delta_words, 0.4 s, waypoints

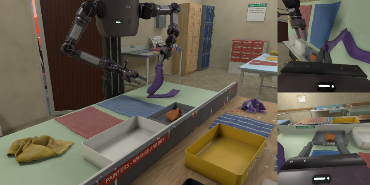R 22 364 1341, 83 27 -48, -50 0 -87, 80. L 157 295 1561, -41 78 -47, 37 61 69, 4. Base. Camera 562, 0 31 95, 100 0 0

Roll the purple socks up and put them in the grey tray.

R right 0 L right 27 down 49 away 35 tipaway 2 ccw 1 tipright 3 open 1
